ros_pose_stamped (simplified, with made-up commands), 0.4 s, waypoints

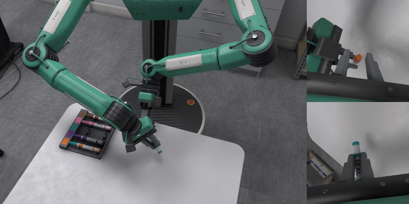R 600 -41 77, -2 57 -82, 20 -80 -56, 13. L 542 -77 109, 72 -16 -67, -63 25 -74, 32. Base. Camera 1247 -63 1026, -67 2 -74, 2 100 0
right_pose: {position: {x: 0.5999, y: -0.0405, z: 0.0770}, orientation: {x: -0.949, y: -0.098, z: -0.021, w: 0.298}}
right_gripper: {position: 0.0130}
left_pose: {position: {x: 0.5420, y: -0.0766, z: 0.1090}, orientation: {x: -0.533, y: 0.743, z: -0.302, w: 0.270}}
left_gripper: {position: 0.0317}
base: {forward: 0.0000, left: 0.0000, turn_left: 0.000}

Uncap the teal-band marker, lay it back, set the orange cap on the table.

right_gripper: {position: 0.0000}
left_pose: {position: {x: 0.5409, y: -0.0771, z: 0.1100}, orientation: {x: -0.533, y: 0.743, z: -0.303, w: 0.269}}
left_gripper: {position: 0.0000}
